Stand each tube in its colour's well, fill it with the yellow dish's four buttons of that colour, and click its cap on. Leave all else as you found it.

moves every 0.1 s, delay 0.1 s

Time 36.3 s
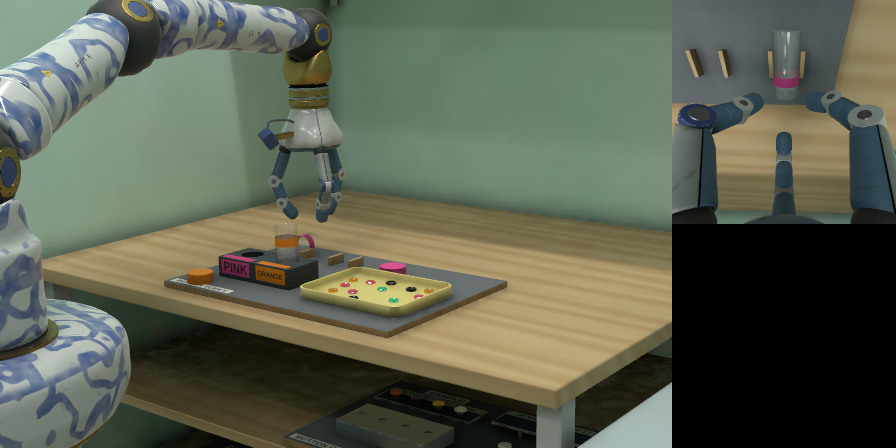C513 R490584653502600499464502593047t500469647i527516647m473516647e436518591

hold
R500501500
hold
R499506500
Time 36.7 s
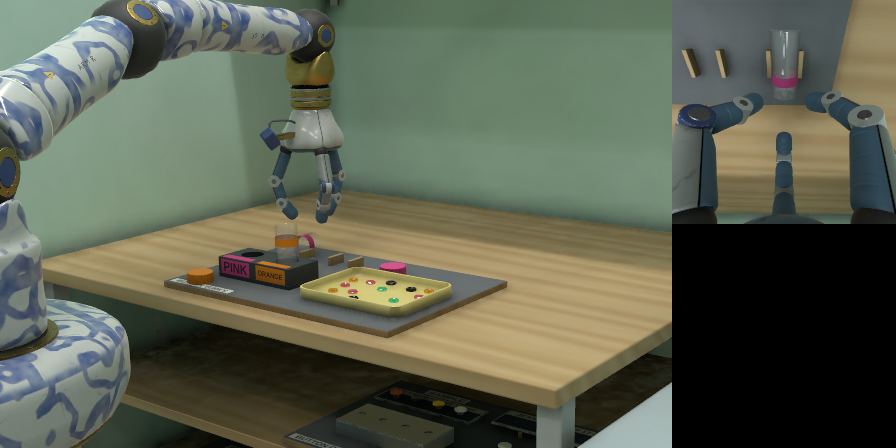C513 R490585653501600500464501593047t500469647i527516647m473516647e436518591

R499516500
R499523500
R500524501
R500518500
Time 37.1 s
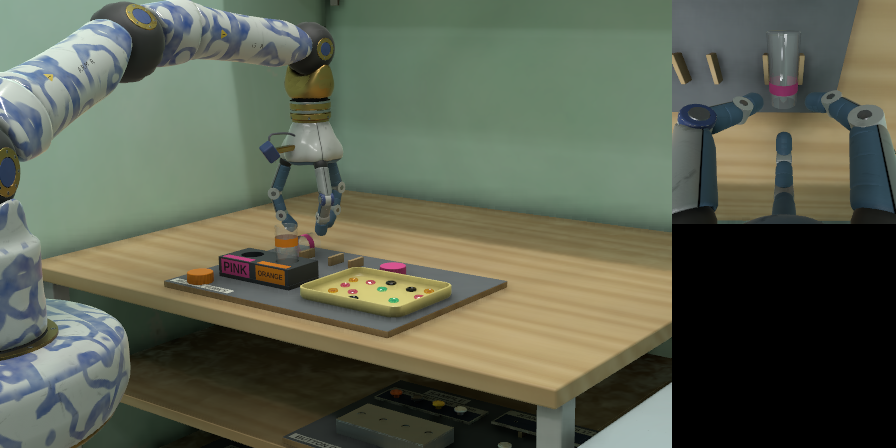C513 R490592653501600500463501593047t500469647i527516647m473516647e436521592

R500509500
hold
hold
hold
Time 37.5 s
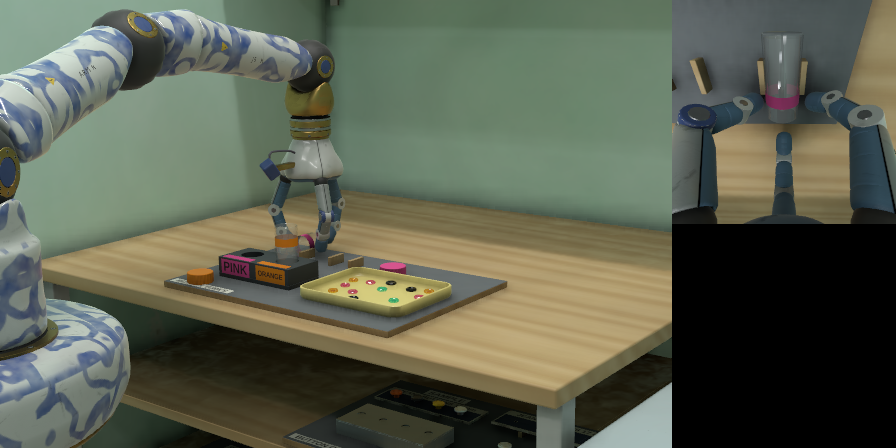C513 R490595653501600500464500593047t500469647i527516647m473516647e436522593

Rt500508500i492495500
hold
hold
Rt500504500i497498499
Rt500505499i496498498
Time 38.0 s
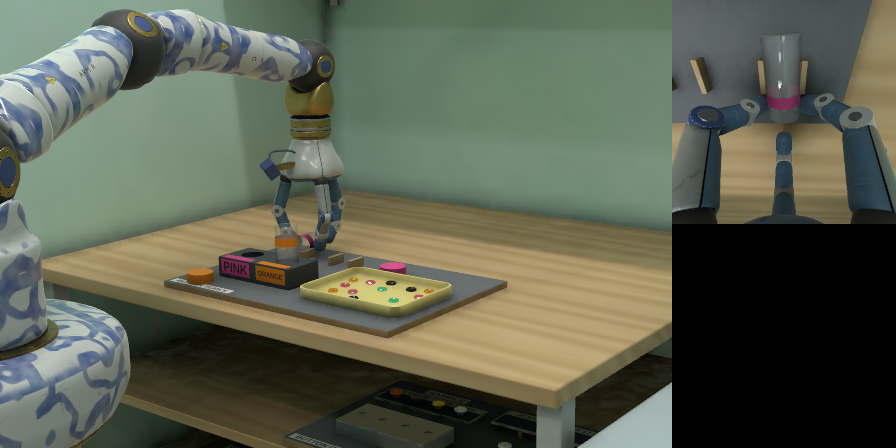C513 R490595653501600500464500593038t500475647i522513648m473516647e436522593

Rt500507499i495497497
Rt500508498i493495497
R500500500t500508497i493494496
Rt500508496i492492496
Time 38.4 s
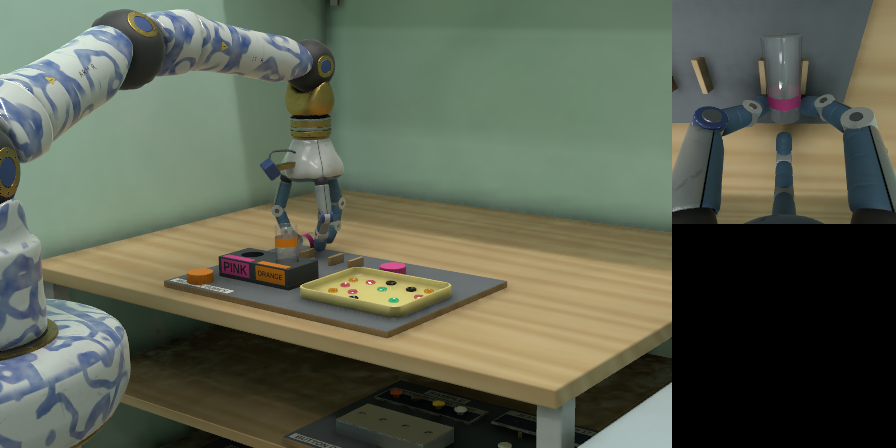C513 R490595653501600500463501593036t500477647i521513647m473516647e436522593

Ri491490496
hold
hold
R500488497503502498500e487486500
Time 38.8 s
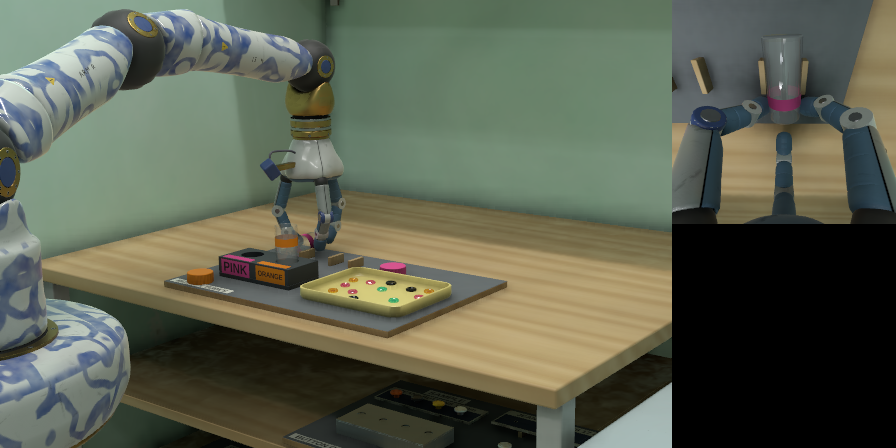C513 R490595653501600500463500593036t500477647i520513647m473516647e436522593

R499475494505504496500e476471497
R497467487508508493500e464458493
R496467481511512490500
R493471476514514486500
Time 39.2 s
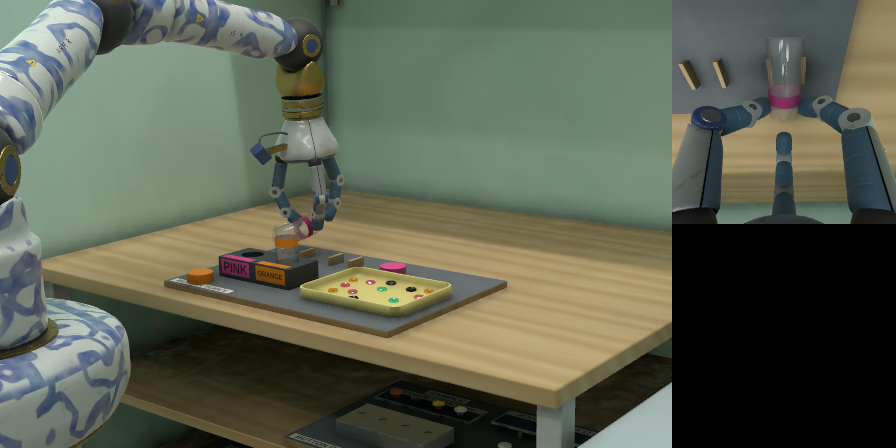C513 R490585650509599509471494596034t500478646i519512647m473516647e427511591

R490476474515514483500
R488482473514514481500
R486485473514514480500e443475474
R484489474513513480500e444486476
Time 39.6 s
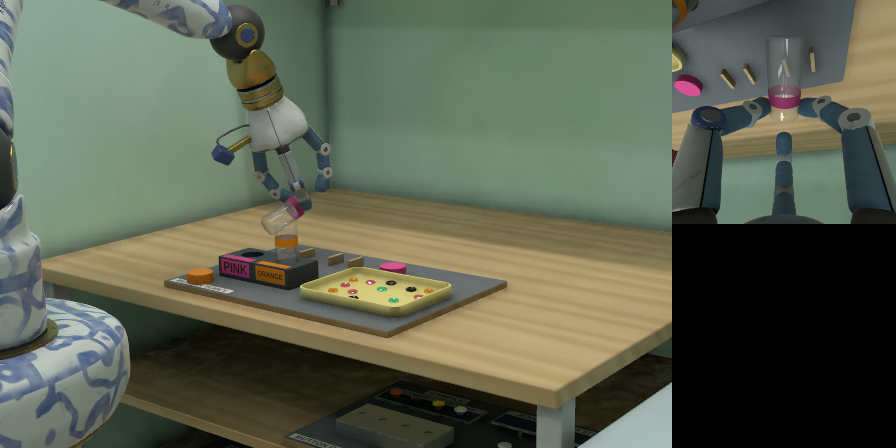C513 R486574638540587528489474596034t500478646i519512647m473516647e398488578

R482493474512513479500
R479496475512512478500
R476499476511511477500
R476502480510509480500
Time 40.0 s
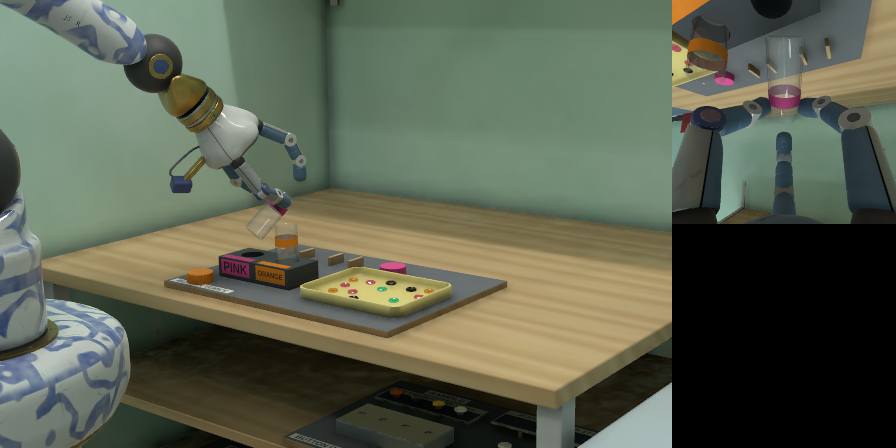C513 R479571629565568533495461592034t500478646i519512647m473516647e382487571

R479504486508506483500
R488503492504503490500
R496501497
hold
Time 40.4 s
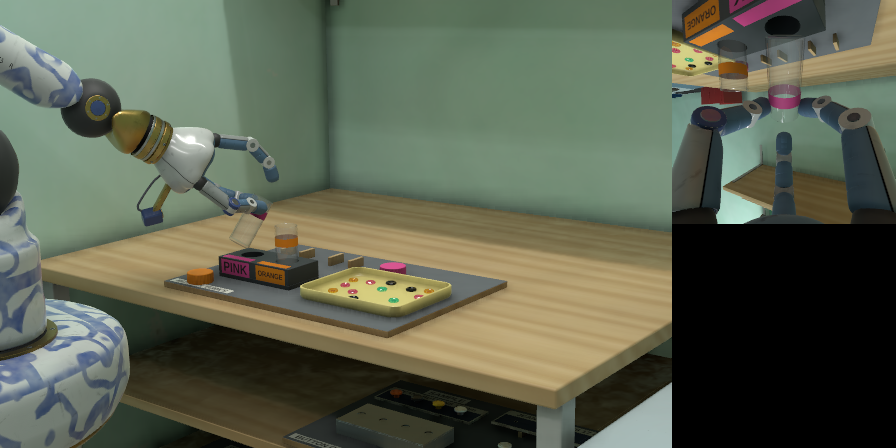C513 R472572624579551534493454588034t500478646i519512647m473516647e362498568

hold
R501501503498499498500
R504503506496497497500
R506505506
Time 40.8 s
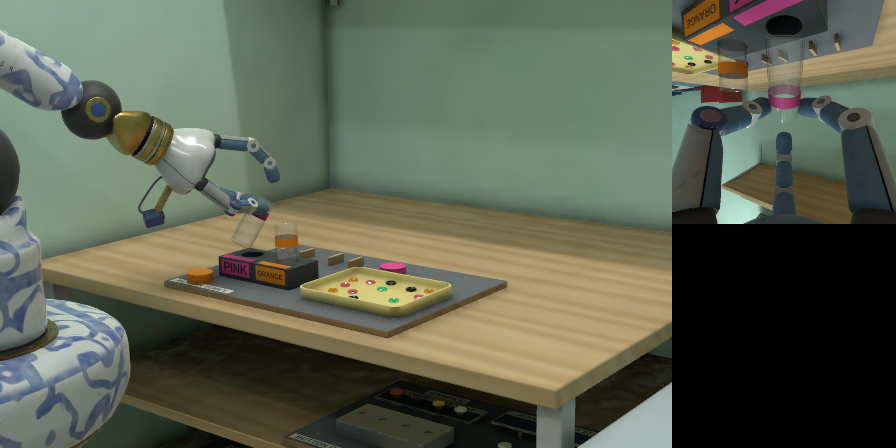C513 R473572625580550533490456589034t500478646i519512647m473516647e362499569

R507506504499499499500
R505506503
R503507502
R502506500
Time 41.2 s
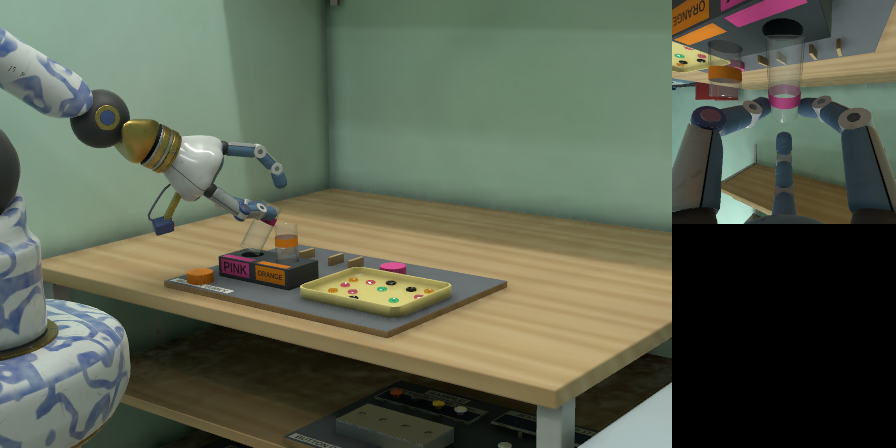C513 R475575626580550534489457590034t500478646i519512647m473516647e365499572

R500505499501500498500
R498503499502500495500
R496502499503500492500
R494501497505500487500e480523501
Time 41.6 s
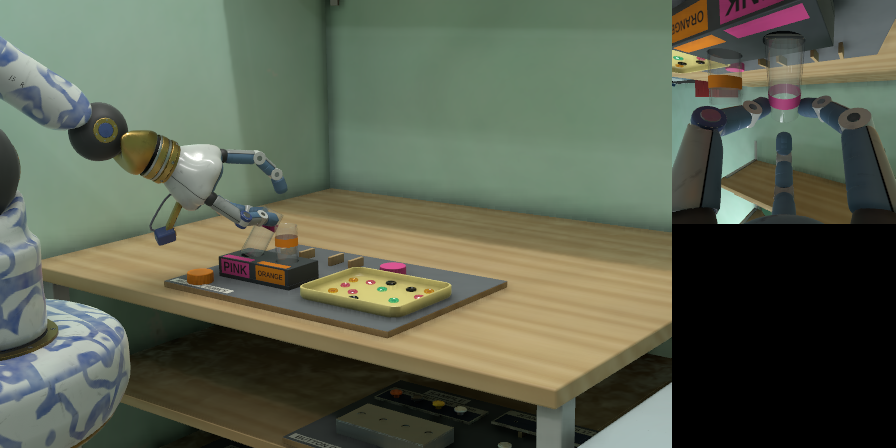C513 R475577626582545534487456589034t500478646i519512647m473516647e365501573

R492501496507500483500e474536501
R491502495508500482500e469548500
R491502495508500483500e471552498
R492503495505500489500
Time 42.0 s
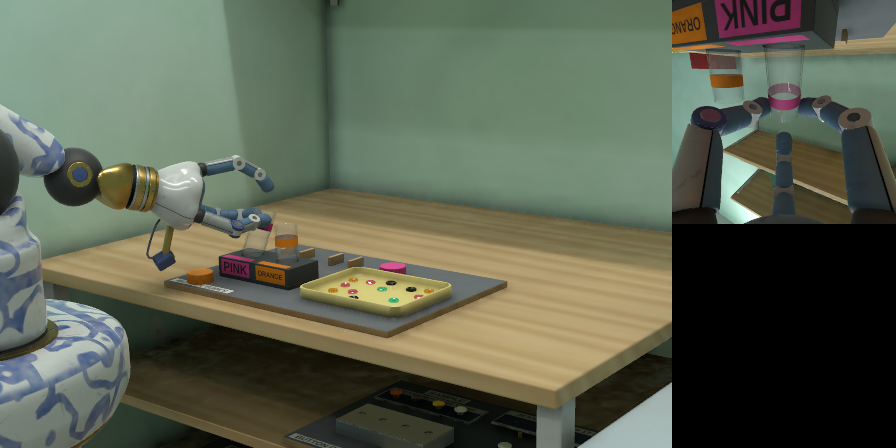C513 R471577625590522538476452584034t500478646i519512647m473516647e355515573

R492504496
R494504497500500500500
R495504497498500502500
R497504498498500504500
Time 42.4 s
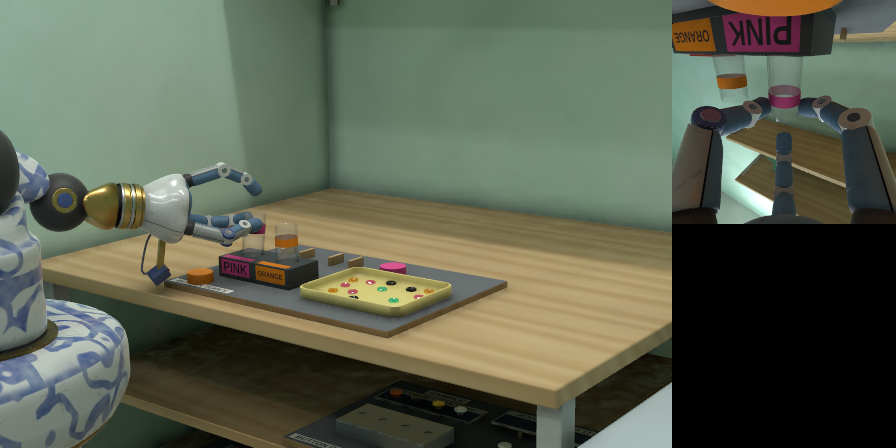C513 R468578623591515539473451583034t500478646i519512647m473516647e349524571

R498503499498500505500
hold
hold
hold
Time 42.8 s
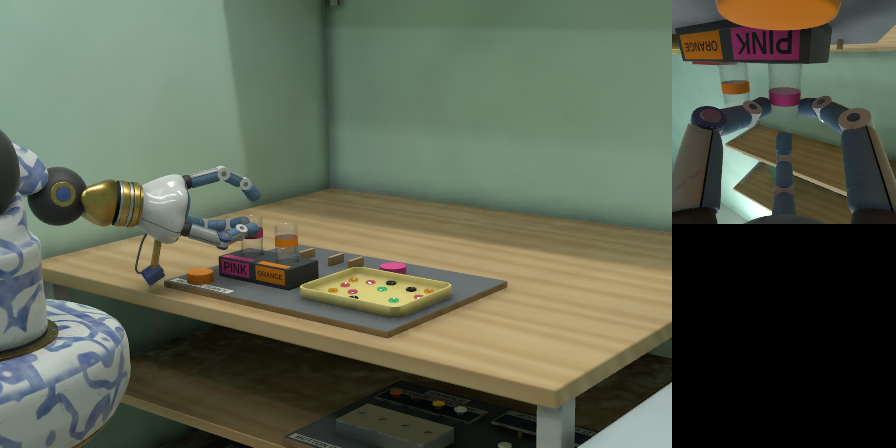C513 R467579623590520538475452584034t500478646i518512647m473516647e349521571

R500500500499500501500t500499500i501499500
R500500500499500503500t500499500
R501499500499500504500i501500500
R501497500498500504500m499501500
R500492500497500506500t500499500i501501500m498501500
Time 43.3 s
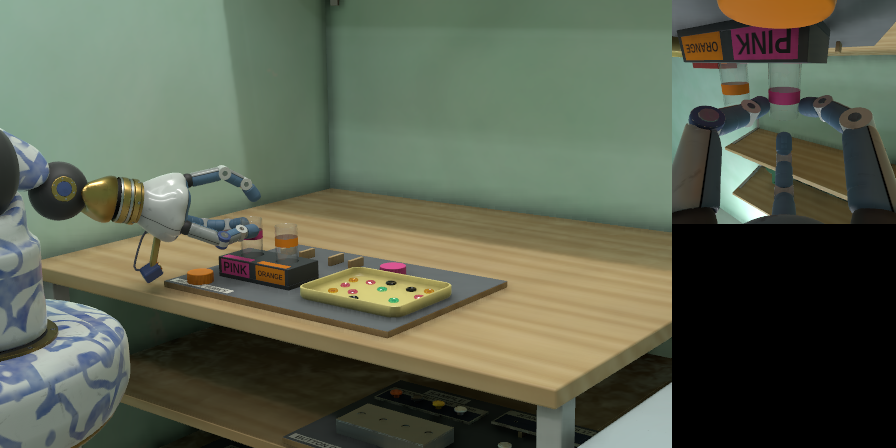C513 R468579623589525538477452585037t500476647i520513647m473516647e351516571

R500485500497500509500t500498500i502501500m497502500
R502473498496500511500t500493500i506503500m495503500
R506463495495500512500i506503500m497501500
R516464488492500518500i505502500m500500499
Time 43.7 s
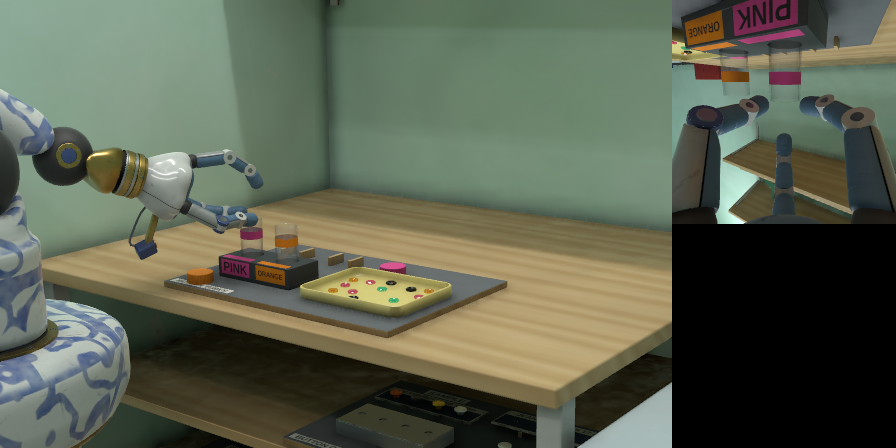C513 R468573623586536537482454587042t500473647i522514647m470517647e354506567

R527475479489501526500t500498500m503498500
R536495472487501530500m504498500e555457504
R539512469487500531500e569465513
R541524468487499531500e579477520
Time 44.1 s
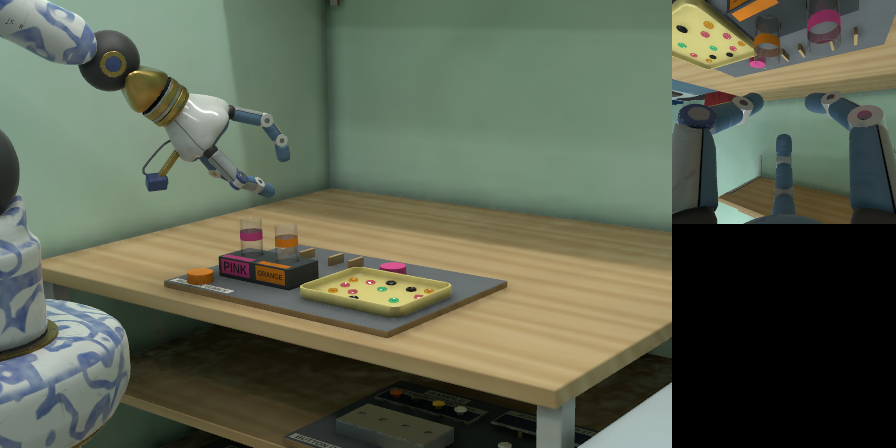C513 R477564614569567528497464593048t500469647i527516647m471517647e369488563

R541529467488500531500i500499500e582492526
R542532467488500531500e586508530
R542531467488500530500e587522530
R538525470489500527500e580528523
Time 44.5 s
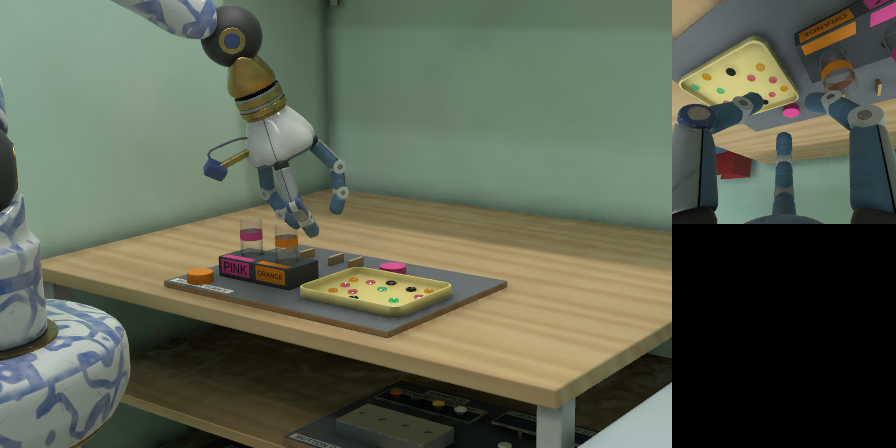C513 R494577600532594513508483598047t500469647i527516647m473516647e402483574

R530517476491500522500e566528513
R517509485495500513500
hold
hold
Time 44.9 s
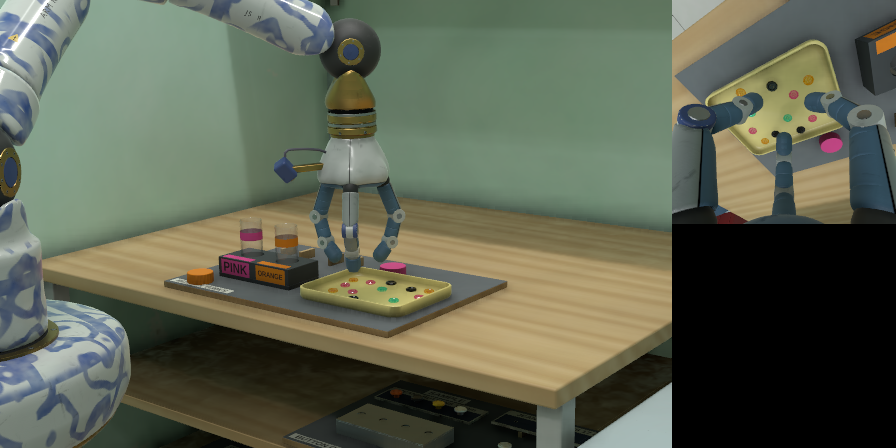C513 R506586590501600500511500599047t500469647i527515647m473516647e429494580

hold
Ri501500500
Rt500493502i507504502m494504502
Rt500476505i521512504m480512504
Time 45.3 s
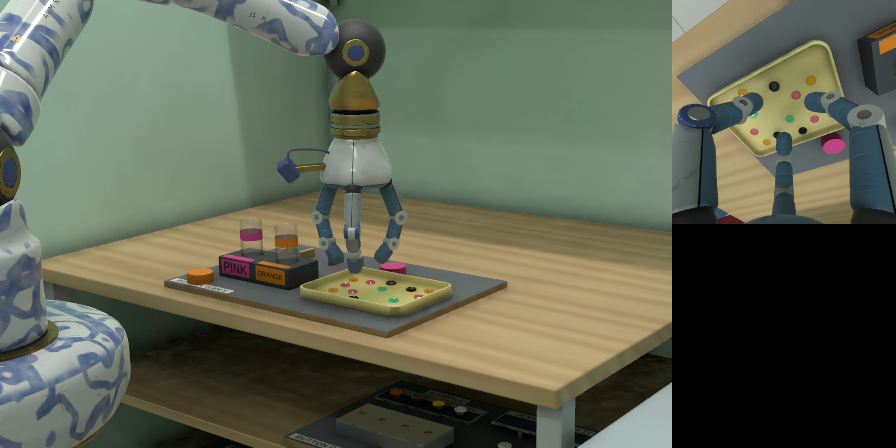C513 R506586589501600500511500599047t500468647i527516647m473516647e429494580

Rt500460502i534520502m465520502
Rt500461499i536521498m463521498
Rt500475496i525515495
Rt500485496m487507496
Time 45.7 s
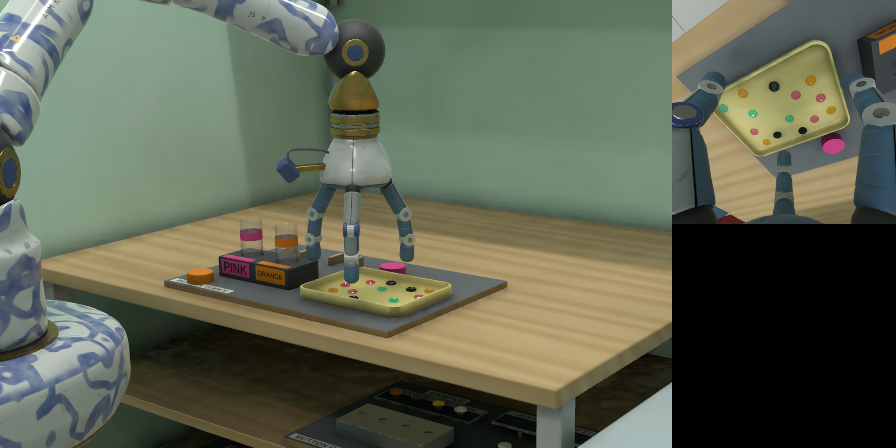C513 R506586589501600500511500599130t500427650i563536650m437537650e429494580

hold
hold
Rt500500499
R500500499500504501500t500501500
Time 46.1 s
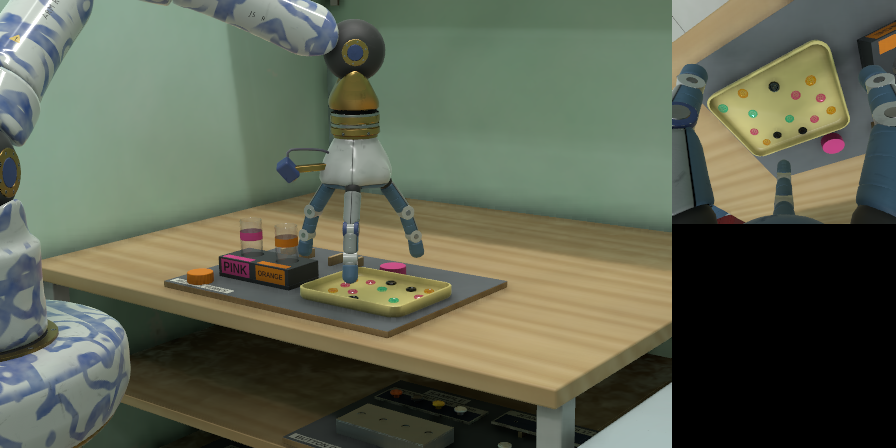C513 R506586589501600500511500599142t500417646i571541646m429541647e429494580

R500502498500511503500
R501505496500519505500
R500507494499524507500
R500507494499525507500e512512505
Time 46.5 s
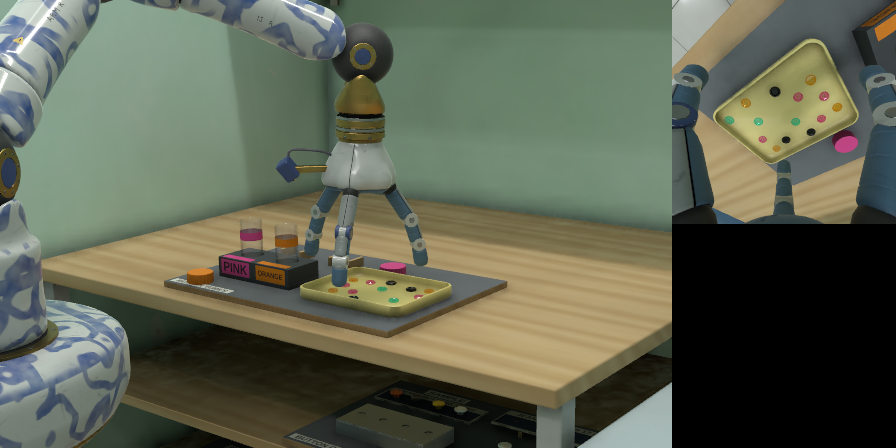C513 R505587588494600501535501594142t500418647i571541646m429541647e433496581

R500505495499521506500e510511505
R500503497499515504500
R501501499499507502500
R500501500
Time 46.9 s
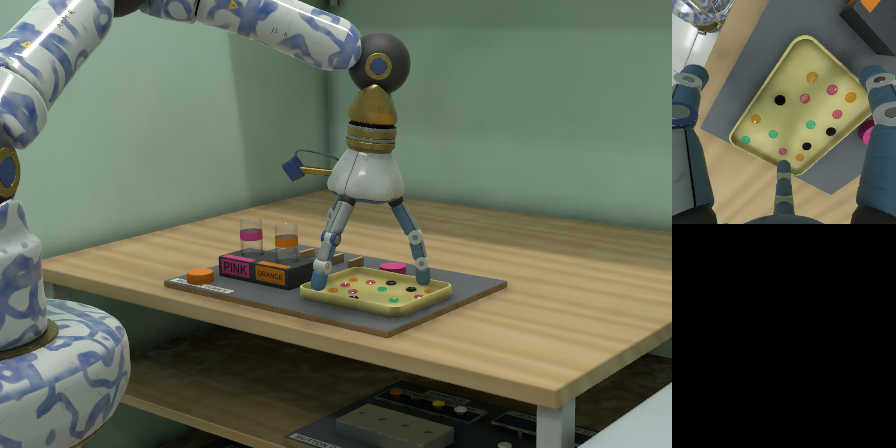C513 R505589586488599501555505584142t500418647i571541646m429541647e435499582

R500500500500500500500
hold
R500502500
R499508499
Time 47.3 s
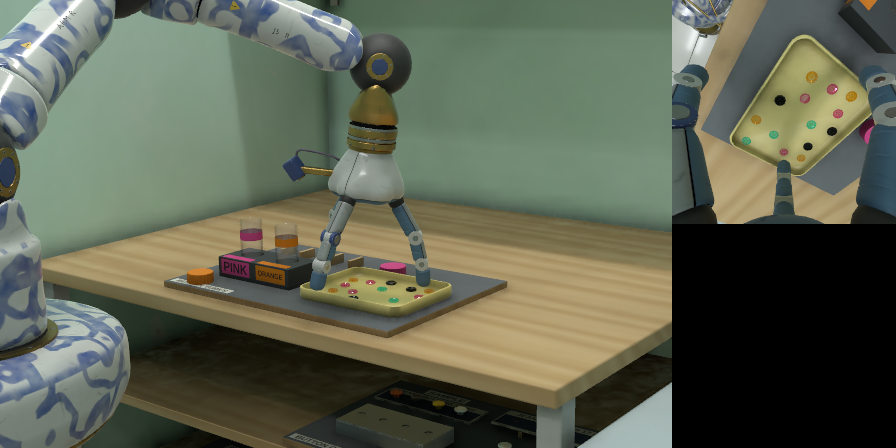C513 R505589586488599501555506583142t500418647i571541646m429541647e436500582

R499511499
R500508500
R499503500
R497501500
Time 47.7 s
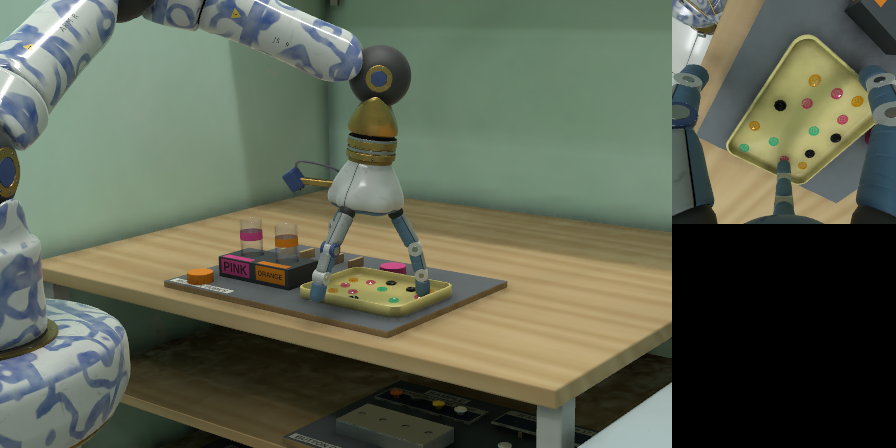C513 R505593586488599501555505583142t500418647i571541646m429541646e436501583

R495501501
R494501502
R495500501m502499501
R498499500
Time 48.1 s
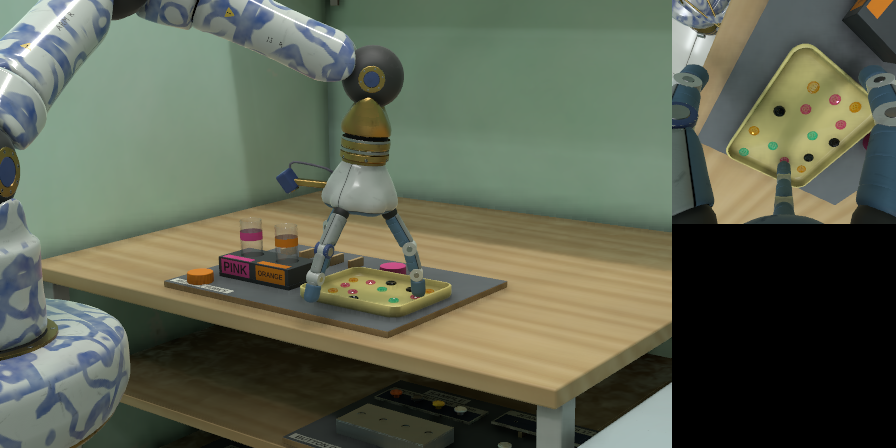C513 R503593587489599501555505583142t500418647i571541646m428542646e434500583

R500496500
R500493500m502499501
R503492501498501498500
R511495503494503493500m500501500
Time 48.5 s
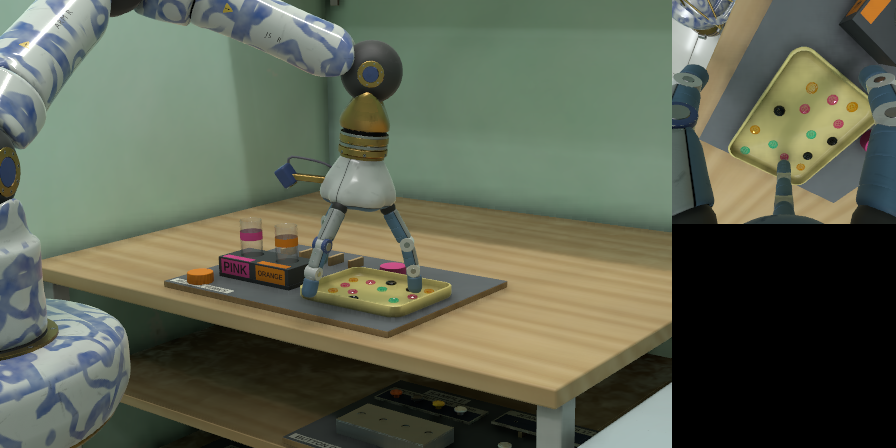C513 R503591587489599501555506583142t500418647i571541646m429541647e434499583

R516498505492505489500m499500500
R518498506491506488500e487517514
R514498504493505490500
hold
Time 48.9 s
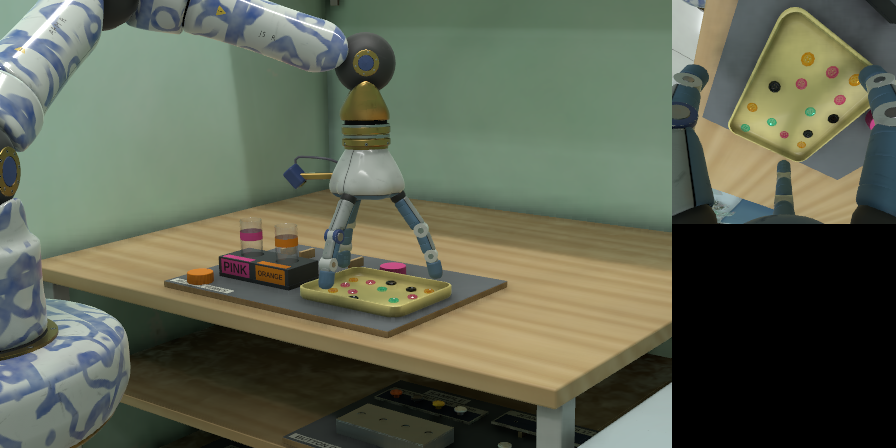C513 R510589589504599489562506578142t500418647i571541646m428541647e430505588

hold
R500500500500500499500
hold
hold
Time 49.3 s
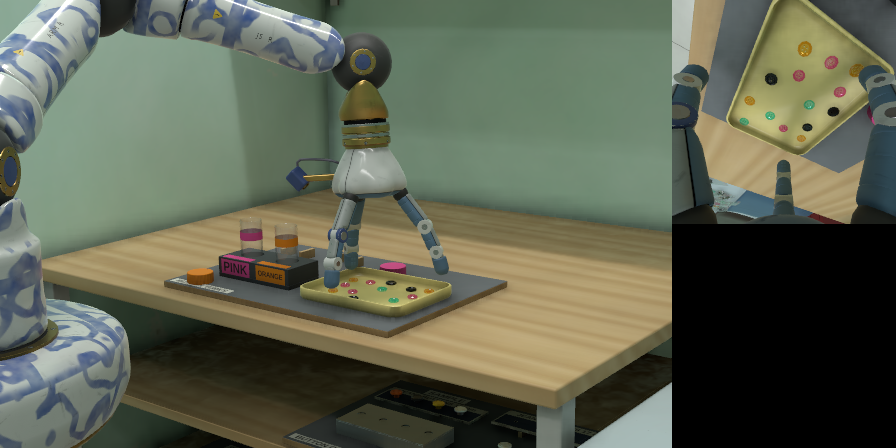C513 R511589589506599488563505578142t500418647i571541646m428541647e429505588

R500505500
R500509500
R500509500499500500500
R501505500
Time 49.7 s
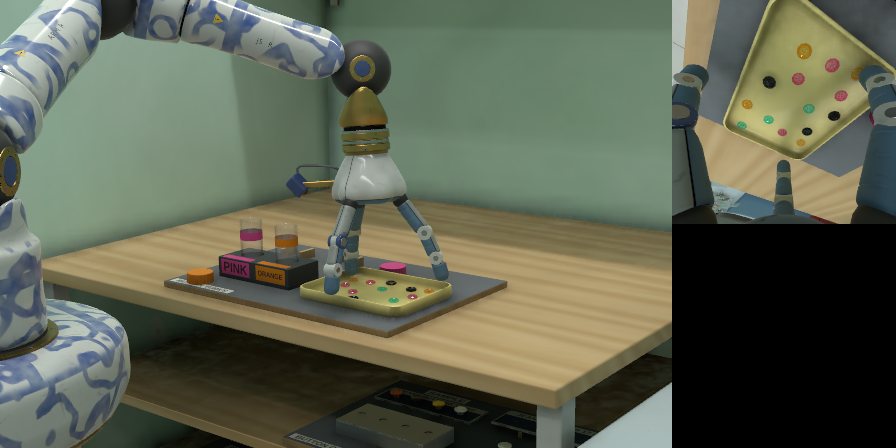C513 R511592589506599488563506578142t500418647i571541646m428541647e429507589

R502502496
R503501492
R504500489
R504500488i499499501
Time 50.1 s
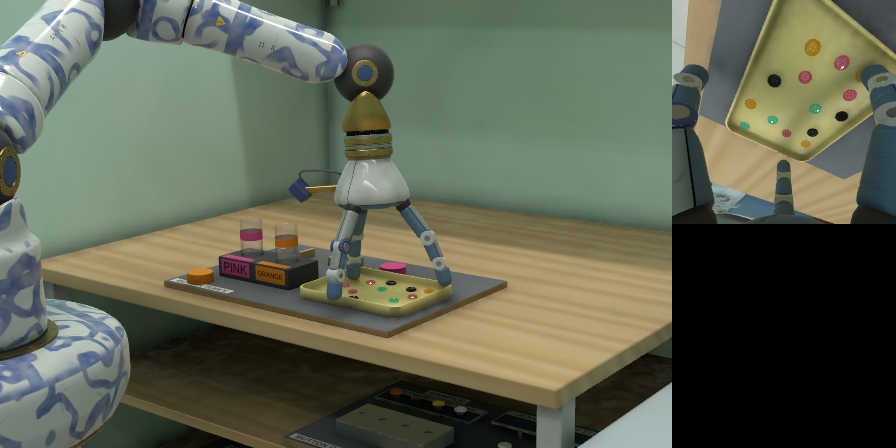C513 R512593586506599488563506578142t500418647i572542646m429541647e431506588

R505501486
R505501485
R506500485i498499502e504500499
R505500487i497498502e503501499
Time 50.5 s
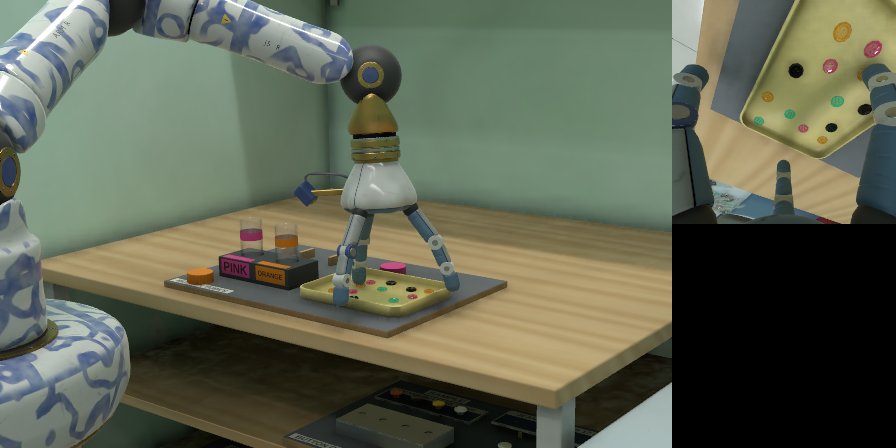C513 R514593581506599488563506578142t500418647i573542646m429541647e432505587

R504499491e502500499
R502498496i496498502e501499499
R500495500e498498500
R500492502500499499500e497497499
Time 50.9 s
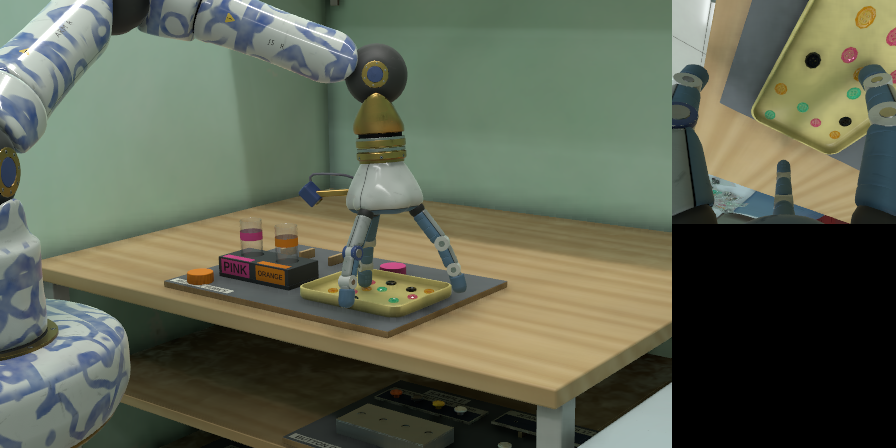C513 R515592578506599488563506578142t500418647i570541647m429541647e434505586

R500493509504493500500i500500499e499493496
R500496517508487501500i501501499e502490493
R501498529511481501500i502501499
R501498536512477501500
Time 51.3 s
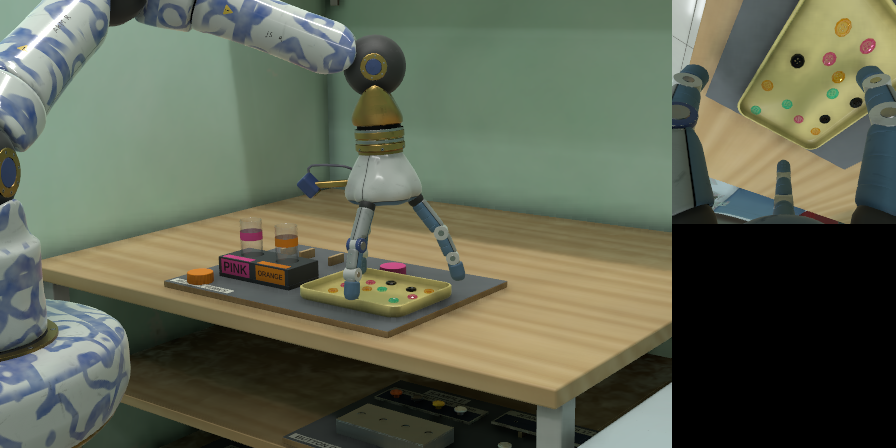C513 R515590583506600496552500585142t500418647i570540647m428541647e433502585

R500498532511479500500
R500498522509484499500
R500498512506491499500
hold
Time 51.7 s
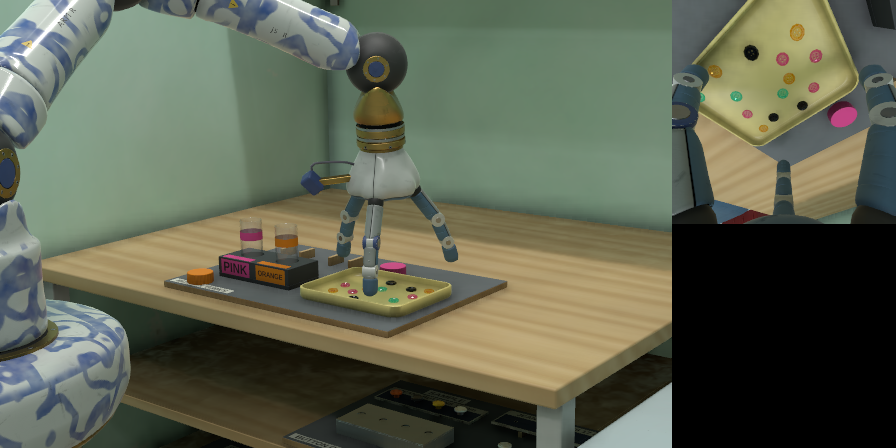C513 R515589596505599511527488595142t500418647i571541647m428541647e436498581

hold
hold
R500506499
R500511498501500501500
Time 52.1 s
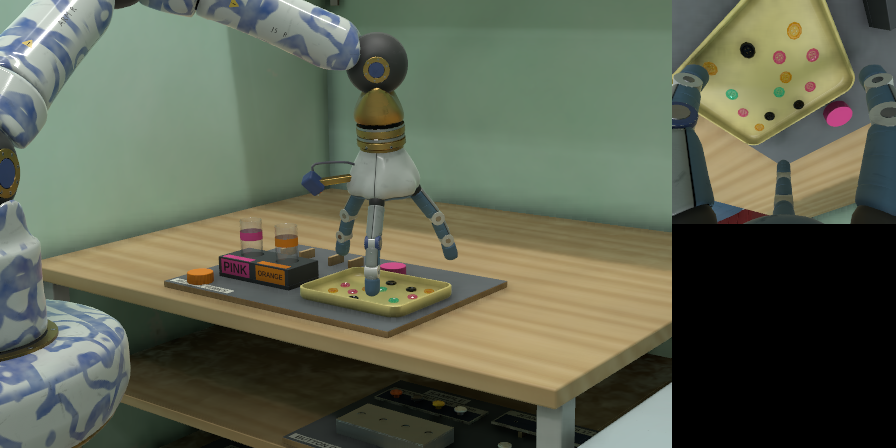C513 R515589596506599512526487595142t500418647i571541647m428541647e436497580

R500509499
R500505500
R501502504
R502501508
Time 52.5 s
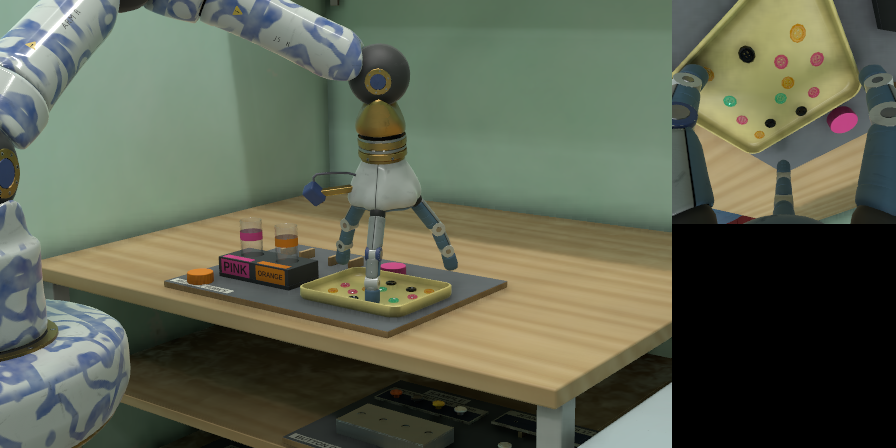C513 R515592596505599513526486595142t500417646i571541647m428541647e438498580

R503501511e500508506
R503501512t500502501e501508506
R503499508
R502498503
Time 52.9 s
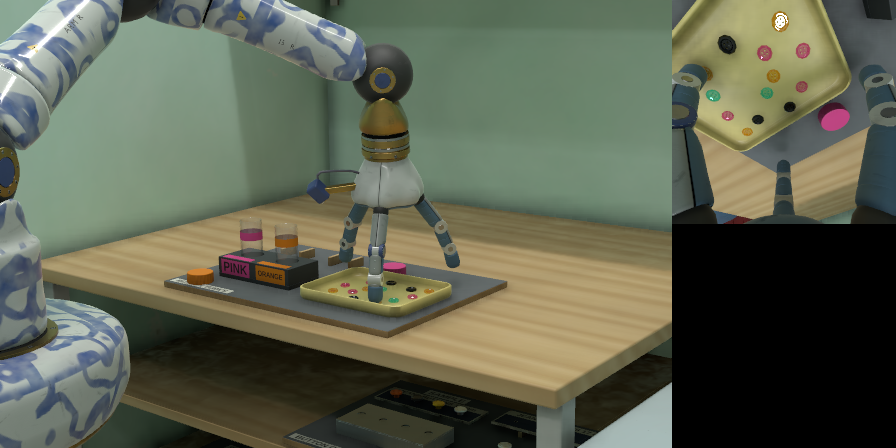C513 R517593600504599512526487596142t500417646i571541647m428541647e438501582

R501494501
R498492500500499500500t500501500
R489493494496491501500
R479497488492481502500
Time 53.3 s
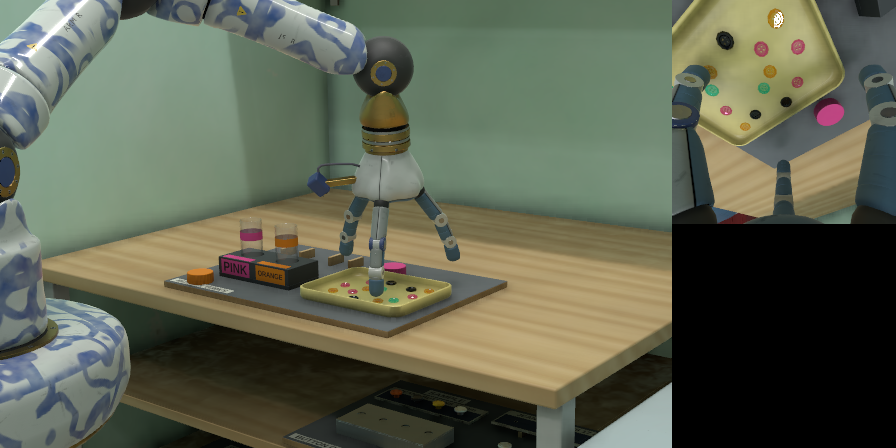C513 R515590599503599511522489597142t500419647i571541647m428541647e437499582

R467498483490472504500t500499500
R459498479489468506500e479488498
R463498480490471507500e481491499
R474499486492477506500
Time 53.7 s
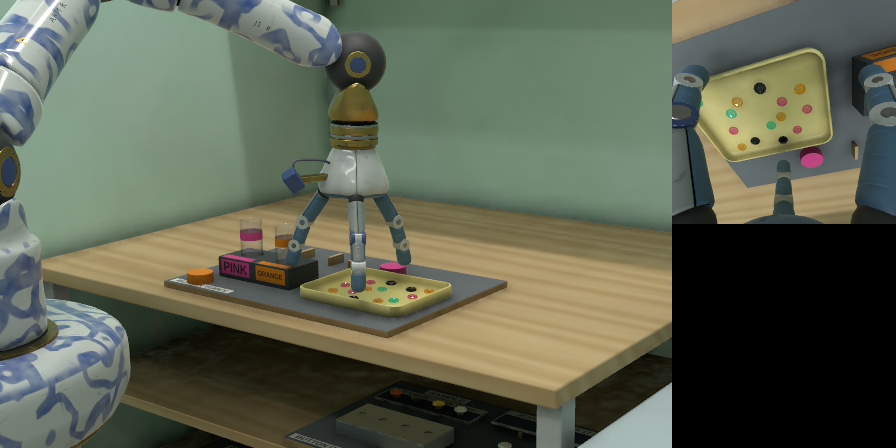C513 R502589592496600498485501599142t500418647i571541647m429541647e431495581

R487499493495486504500
R495500497
hold
hold
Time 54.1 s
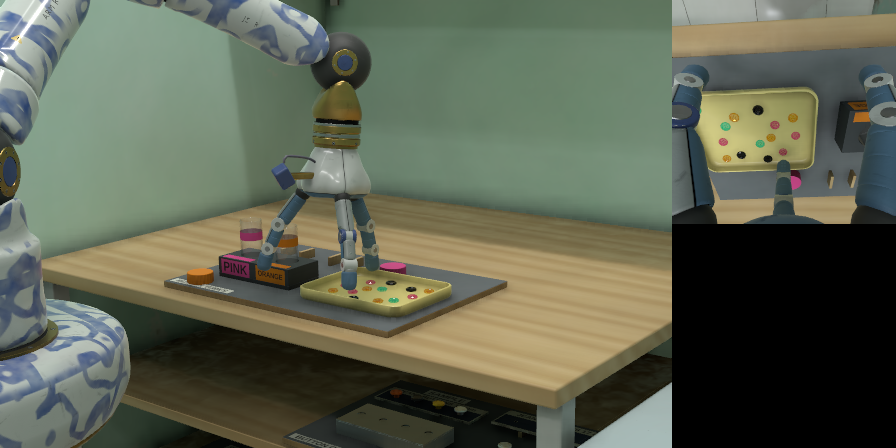C513 R497589589493599491469506595142t500418647i571541647m429541647e428493580

R500505500
R500510500
R500510500
R500505500
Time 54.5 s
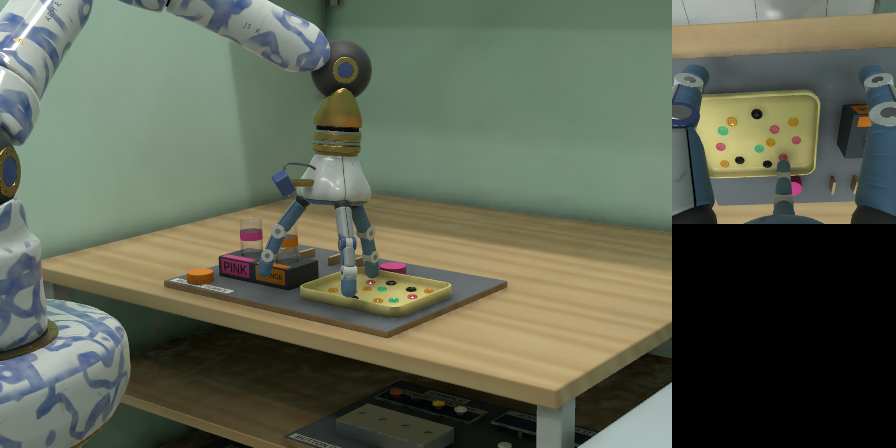C513 R497592589492599491469506595142t500418647i571541647m429541647e429494581

R499502498
R497501496m501500500
R496500494499500501500
R496500494
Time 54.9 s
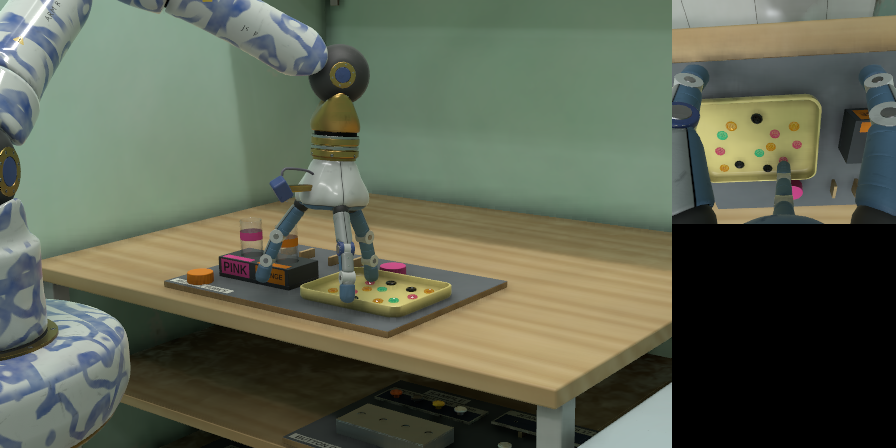C513 R496593588493599491469506595142t500418647i571541647m428541646e428494581

R498499496
R499498499
R500495500m502499501
R501492500500501500500
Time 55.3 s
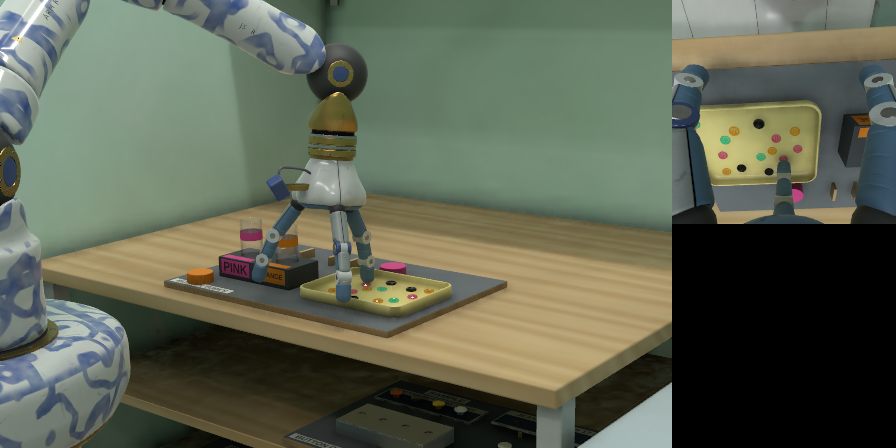C513 R495592587492599490469507595142t500418647i571541647m429541647e428493580

R508493498500506496500m501500500
R516496497500513492500m499500500e497504504
R528498495501519489500e501509507
R536499494502521488500
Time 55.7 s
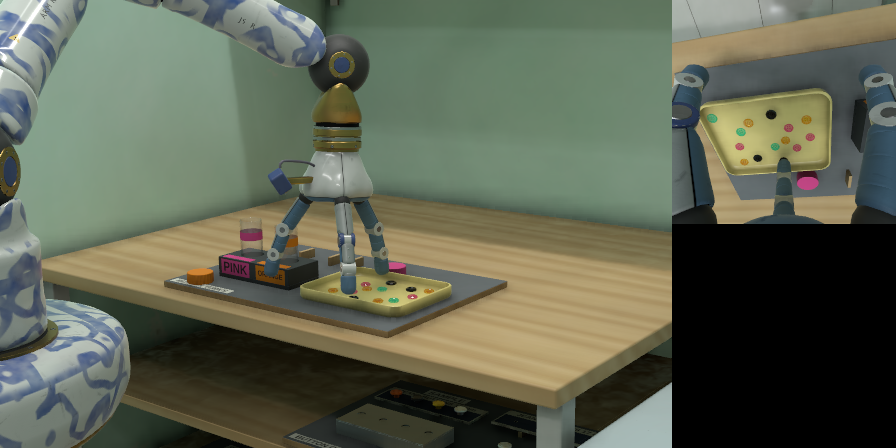C513 R502589586500600492486508599142t500418647i571541647m429541647e427494581

R534499493502519489500
R525500495501515491500
R514499498501508494500
R505500499
